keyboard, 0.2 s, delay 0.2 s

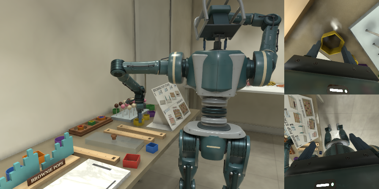R 458 25 1387, 0 100 0, 96 0 -27, 110. L -26 489 1432, 0 100 0, -10 -1 99, 66. Base. Camera 527, 0 21 98, 100 2 0

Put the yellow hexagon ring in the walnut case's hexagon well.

L> a1 r26 x4
